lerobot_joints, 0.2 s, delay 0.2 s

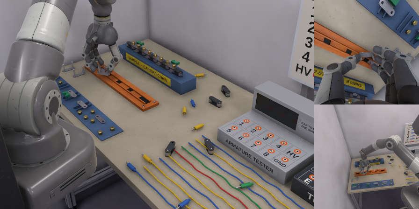R joints -24 49 10 78 -19 60 -88, 615 361 875, -3 9 -100, -25 96 9, 39, tips 0 -30 175, 30 26 177, 0 33 179, -30 26 177. Torso joints 748. Camera -289 -621 1557, 65 52 -55, 61 -79 -3
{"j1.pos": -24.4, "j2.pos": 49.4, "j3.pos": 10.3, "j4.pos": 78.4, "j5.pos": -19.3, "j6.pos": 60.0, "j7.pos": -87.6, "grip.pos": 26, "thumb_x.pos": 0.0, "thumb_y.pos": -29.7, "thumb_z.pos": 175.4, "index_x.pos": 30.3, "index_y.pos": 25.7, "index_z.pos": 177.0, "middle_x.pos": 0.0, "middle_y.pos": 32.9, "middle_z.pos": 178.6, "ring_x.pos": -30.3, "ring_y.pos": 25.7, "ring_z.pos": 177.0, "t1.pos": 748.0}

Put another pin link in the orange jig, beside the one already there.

{"j1.pos": -26.0, "j2.pos": 49.2, "j3.pos": 4.2, "j4.pos": 79.2, "j5.pos": -13.5, "j6.pos": 56.3, "j7.pos": -65.4, "grip.pos": 16, "thumb_x.pos": 0.0, "thumb_y.pos": -21.7, "thumb_z.pos": 173.4, "index_x.pos": 30.3, "index_y.pos": 23.7, "index_z.pos": 177.0, "middle_x.pos": 0.0, "middle_y.pos": 21.9, "middle_z.pos": 176.6, "ring_x.pos": -30.3, "ring_y.pos": 23.7, "ring_z.pos": 177.0, "t1.pos": 748.0}
